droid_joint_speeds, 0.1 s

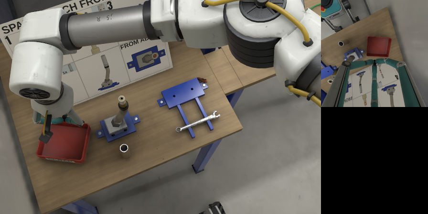R joints 83 -9 -106 58 -94 68 -148, 528 235 186, 12 6 -99, 78 61 13, 6, tips 0 -8 200, 9 5 200, -8 5 199. Torso joints 487. Camera 183 125 980, 34 -14 -93, -35 -94 1

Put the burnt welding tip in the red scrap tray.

[-0.37, -0.27, -0.16, -0.45, -0.23, -0.34, 0.20, 1.00, 0.000, 0.000, 0.000, 0.000, 0.000, 0.000, 0.019, -0.011, -0.002, 0.000]
